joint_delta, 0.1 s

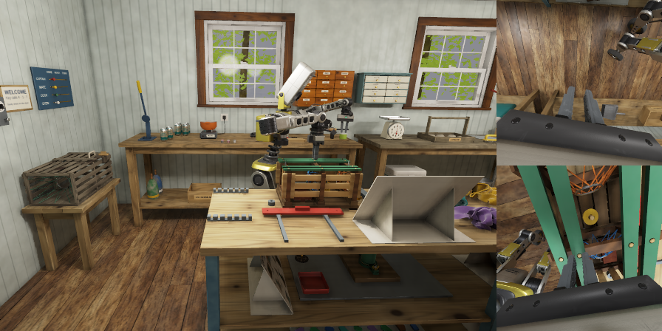R joints 111 72 -97 128 -78 96 25, 332 -275 1050, 0 0 -100, 50 -86 0, 13. L joints 126 83 -108 105 -81 107 -48, 360 430 1092, 0 0 -100, -94 -33 0, 19. Torso joints 435. Base. Camera 663 -1672 1403, -45 85 -28, 88 47 1

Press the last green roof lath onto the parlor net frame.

R491503496503490492499500 B500500500
